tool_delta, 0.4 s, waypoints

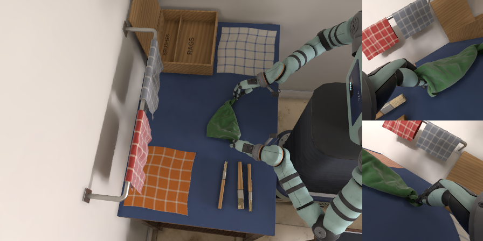R 128 1328 650, -44 85 -29, -90 -42 11, 0, tips 13 46 102, 19 40 105, 7 47 110. L 98 1328 440, -35 85 39, 90 42 -11, 0, tips 12 -39 105, 20 -42 105, 3 -35 104. Base. Camera 1364, -8 92 38, 100 9 0

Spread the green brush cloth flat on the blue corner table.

R500500500499501499512t501476503i500517502m497513498 L501500500501501501501t503480492i495514494m501503498 B501499500
